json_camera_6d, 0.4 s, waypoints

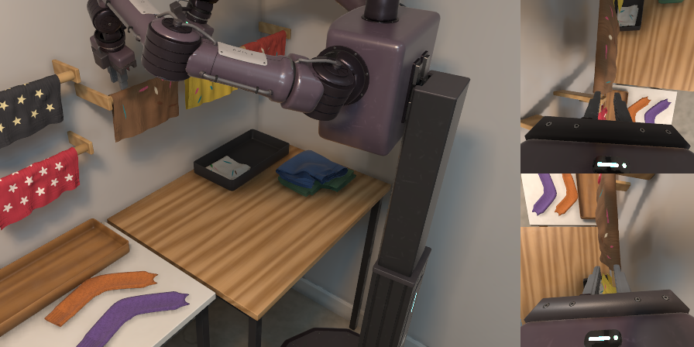R -226 -330 1397, -41 78 48, -75 -59 31, 24. L -361 -237 1252, -9 56 82, 74 59 -32, 24. Base. Camera 1822, 3 -84 -54
{"right": {"position": [-0.226, -0.330, 1.397], "rotation": [-0.523, 0.226, -0.822, -0.745, -0.589, 0.312], "gripper": 0.024}, "left": {"position": [-0.361, -0.237, 1.252], "rotation": [0.663, -0.583, 0.469, 0.743, 0.589, -0.318], "gripper": 0.024}, "base": [0.000, 0.000, 0.000]}

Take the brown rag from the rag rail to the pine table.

{"right": {"position": [-0.258, -0.337, 1.418], "rotation": [-0.541, 0.212, -0.814, -0.768, -0.519, 0.375], "gripper": 0.024}, "left": {"position": [-0.393, -0.245, 1.271], "rotation": [0.643, -0.594, 0.484, 0.765, 0.521, -0.378], "gripper": 0.024}, "base": [0.000, 0.000, 0.000]}
